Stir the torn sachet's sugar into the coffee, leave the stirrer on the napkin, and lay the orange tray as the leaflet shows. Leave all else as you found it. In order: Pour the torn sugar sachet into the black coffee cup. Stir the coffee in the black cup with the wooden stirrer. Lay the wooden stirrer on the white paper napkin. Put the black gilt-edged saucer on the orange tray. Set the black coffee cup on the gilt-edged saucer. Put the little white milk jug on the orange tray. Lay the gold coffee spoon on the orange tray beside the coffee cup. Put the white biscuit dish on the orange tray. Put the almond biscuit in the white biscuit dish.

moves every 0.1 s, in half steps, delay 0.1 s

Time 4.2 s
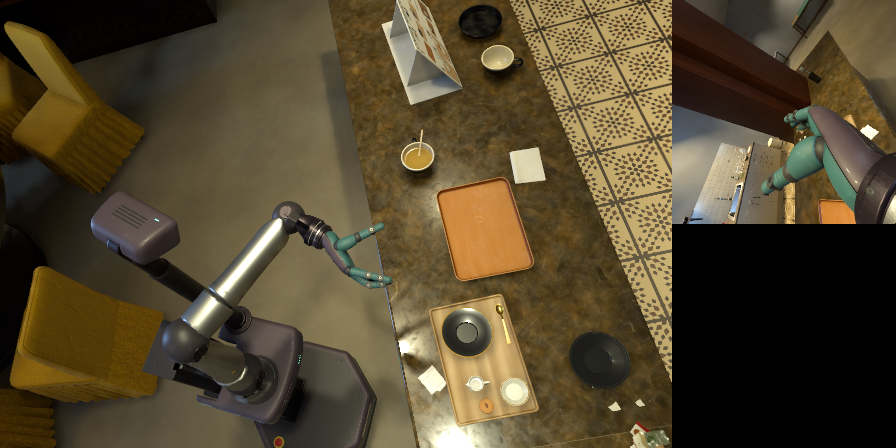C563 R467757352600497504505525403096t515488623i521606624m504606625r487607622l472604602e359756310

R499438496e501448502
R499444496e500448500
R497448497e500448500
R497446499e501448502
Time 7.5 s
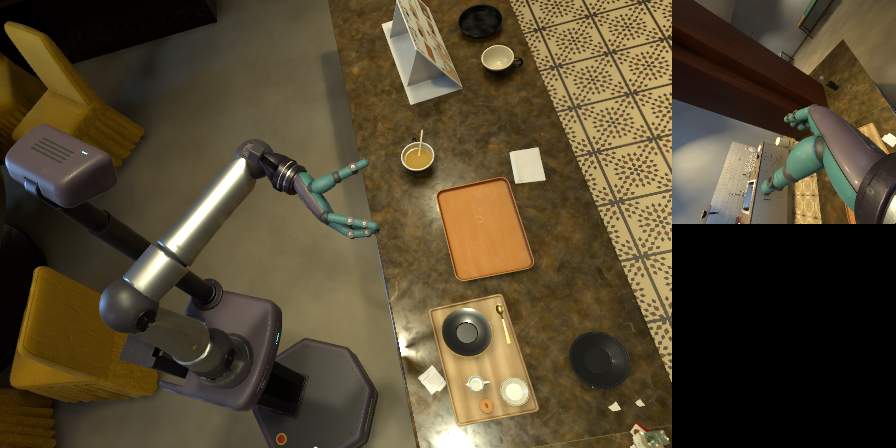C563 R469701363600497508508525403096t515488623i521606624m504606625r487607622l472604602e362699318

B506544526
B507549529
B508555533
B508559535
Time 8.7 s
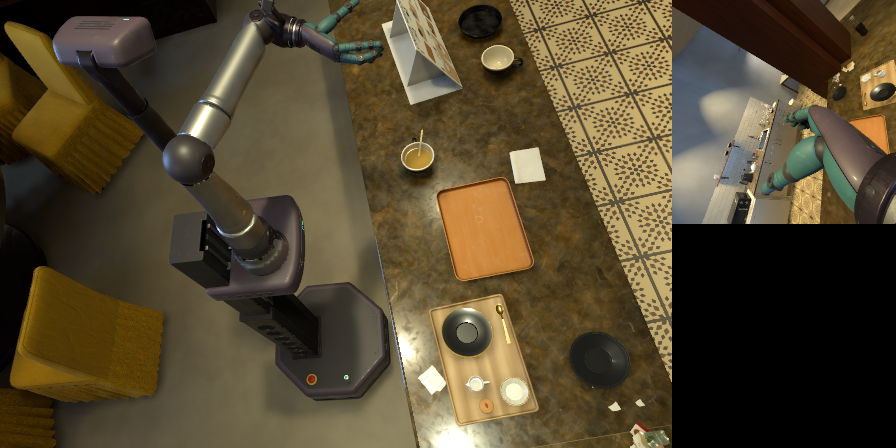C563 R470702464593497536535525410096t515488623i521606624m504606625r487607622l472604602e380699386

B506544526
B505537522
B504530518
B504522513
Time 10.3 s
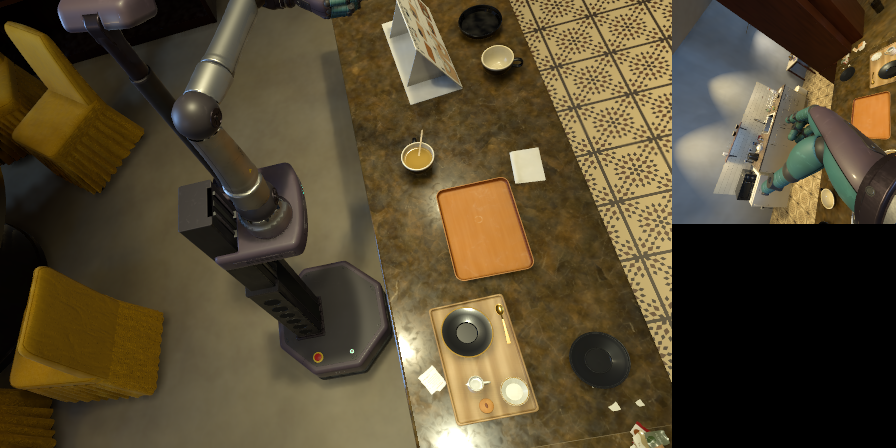C563 R464701495590497544544525413080t515488623i517605624m505561608r488562613l475575609e381699413

Rr501489463l503478457
Rr501499485l500499475
Rl500500494
R500500494t500506502i500488502r500500499l500500497
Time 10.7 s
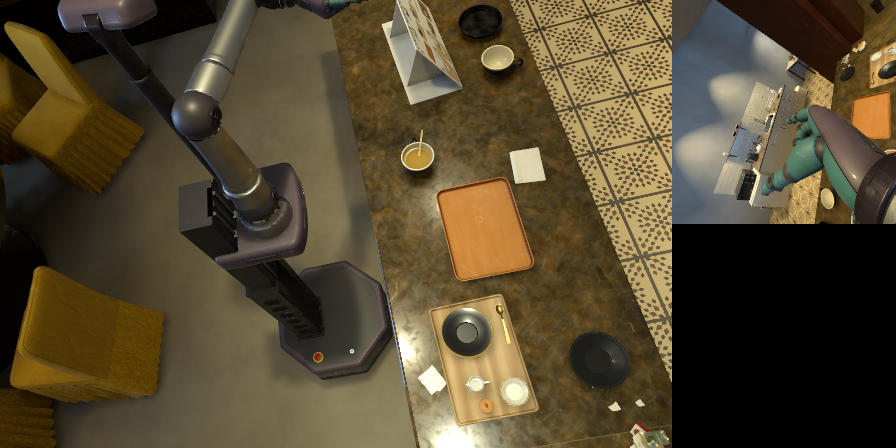C563 R464701495590497544544525413072t515488623i515605624m506544575r490540567l478539562e381699413

R501504480496504501500t500512502i500483502
R505512462491508504500t500511501i500485501
R510532436481514507500t500511500i500490500
R516554417475518512500t500509500i500496500
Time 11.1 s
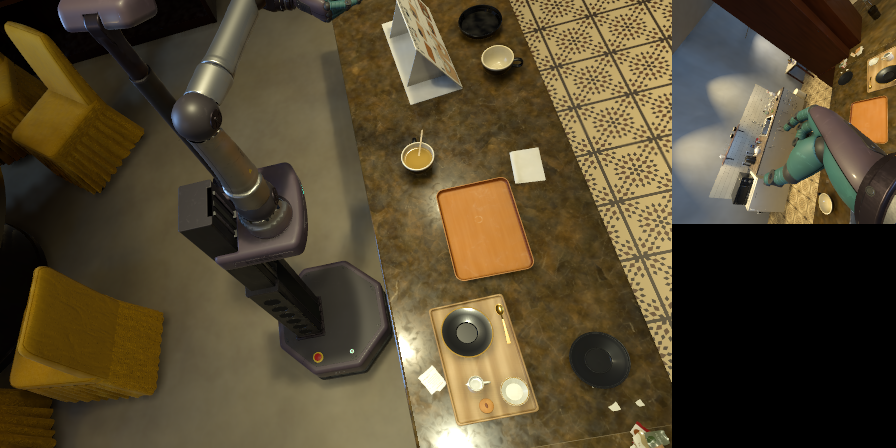C563 R465704490591501541540521411049t515501625i515587626m506544575r490540566l478539560e382699410

R520576399467524515500t499500500i500499500
R522592389464526518500t500509500i501489499m500500498r500500499l501501498
R522602383463526520500t500502500i500499500m500500499r501500500l501500499
R521604381464526522500t500502499r501500500
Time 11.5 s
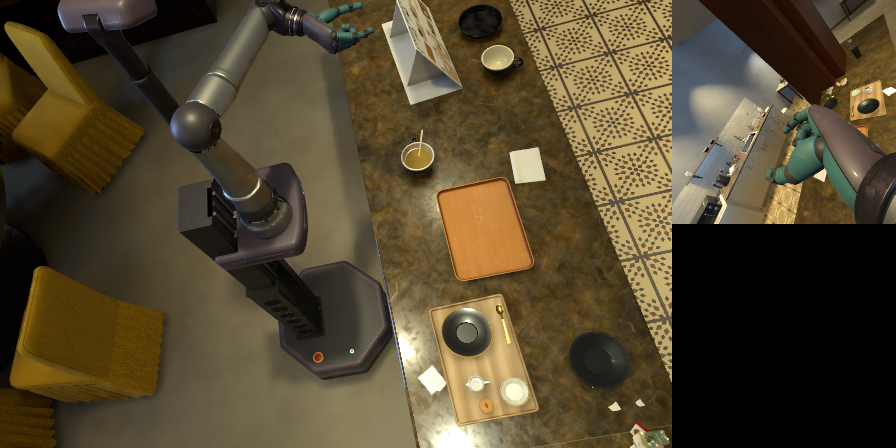C563 R469719472595516526525505403038t515509625i516579625m506544573r490540566l479539559e382699404

R521604379466524523500t500500499i500501500m500500501r500500501
R518604378468524523500t500502500i500502500
R518604378471522524500
R516604378472522523500t500501500
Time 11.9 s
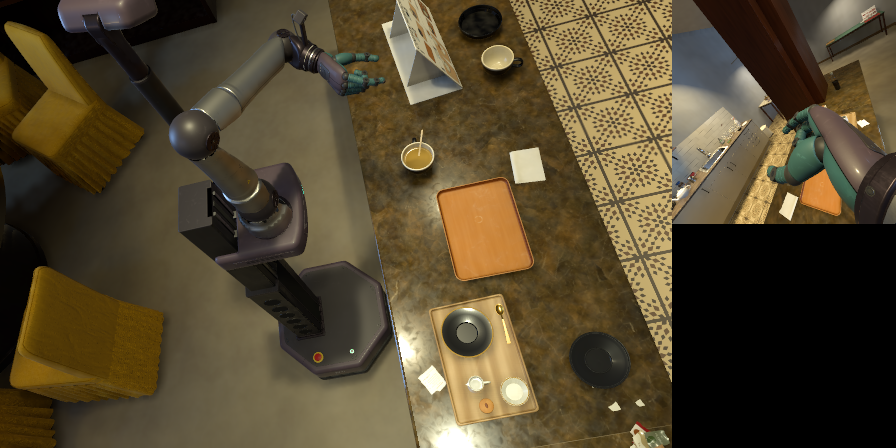C563 R473738451594532508512487402039t515509625i515584626m506544574r490540566l479539559e381699401

R515602377475522524500
R513602375475520524500
R510600374477520524500
R508600373481518522500
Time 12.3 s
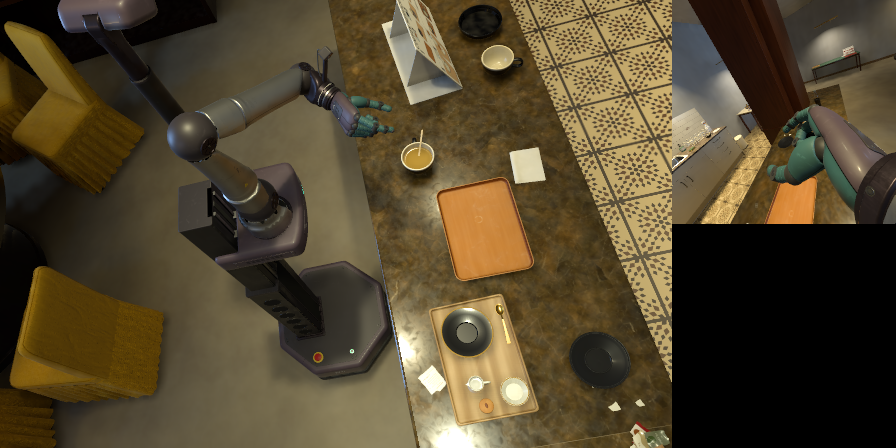C563 R476756429589545491503473404039t515510624i515584626m506544574r490540566l479539559e380699401

R505598372484518521500
R503598371486518520500
R500598370490518519500
R497596368494518517500
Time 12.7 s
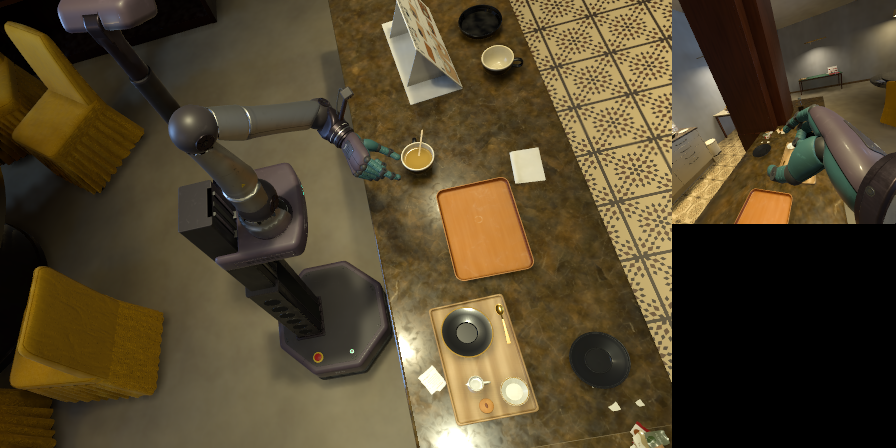C563 R477774407581553477497465406039t515510624i515584626m506544574r490540566l479539559e381699407

R493596368497518514500e534504585
R489594368500520511500
R485594369505520507500
R482592368510520503500
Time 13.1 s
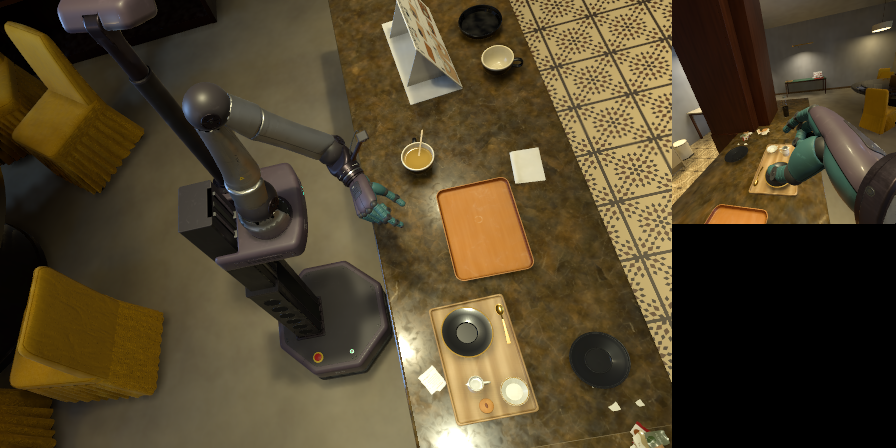C563 R475791384575559468489463408039t515510624i515584626m506544574r490540566l479539559e389700424

R477592365515520501500
R472592363518520497500
R468592365523522493500
R466594363527522492500
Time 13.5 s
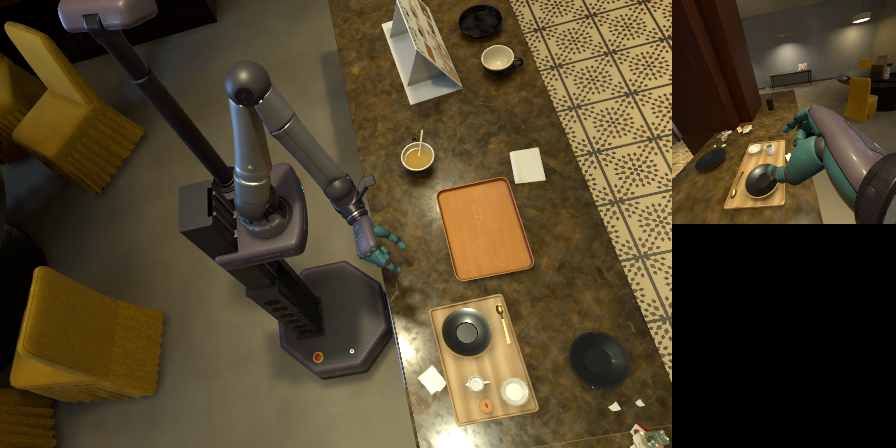C563 R472805363572561465479471407039t515510624i515584626m506544574r490540566l479539559e405706435

R464594364531524491500
R463594367533524490500
R464586377530522489500
R467576390524518491500
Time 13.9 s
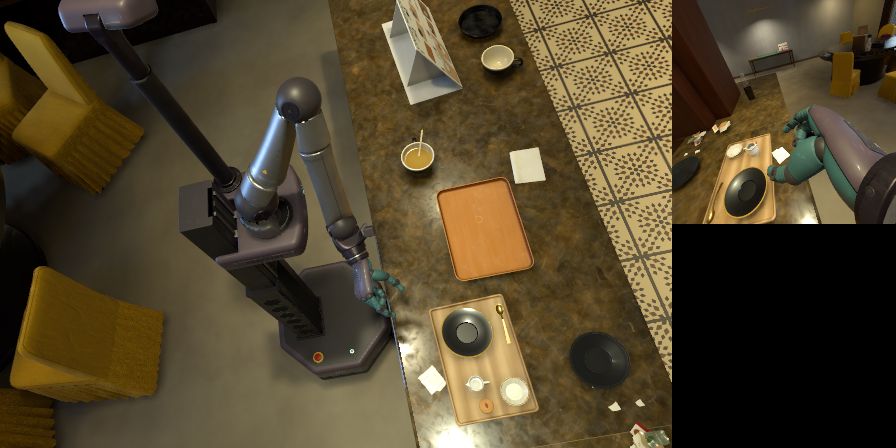C563 R467821341570562466465489407039t515510624i515584626m506544574r490540566l479539559e431716428

R474562414518514496500
R482546436513510500500
R491526465
R496512484
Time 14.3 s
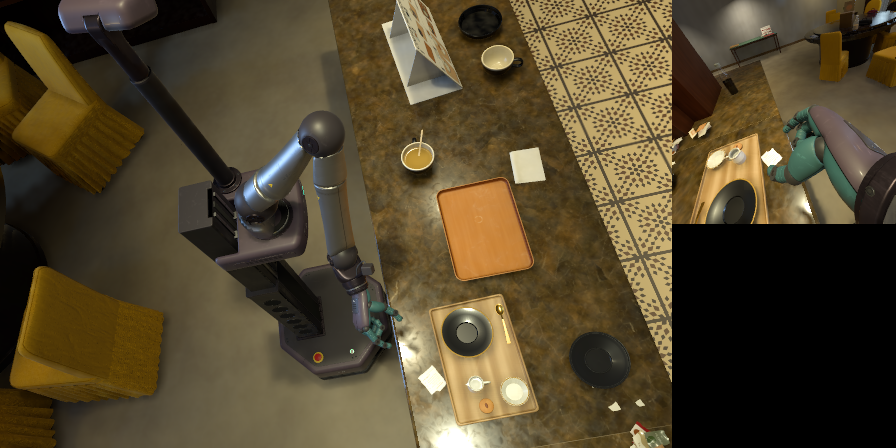C563 R463832325569564467457500410039t515510624i515584626m506544574r490540566l479539559e443723407

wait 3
R497498499
hold
R495496498
hold
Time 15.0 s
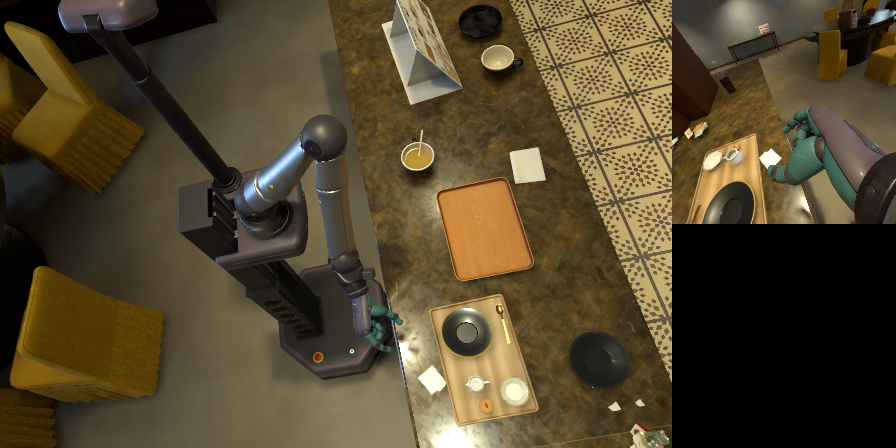C563 R463833325569564467457500410039t515510624i515584626m506544574r490540566l479539559e443724407

hold
R497498499
hold
hold
R504498500495502498500t500507500i500494500
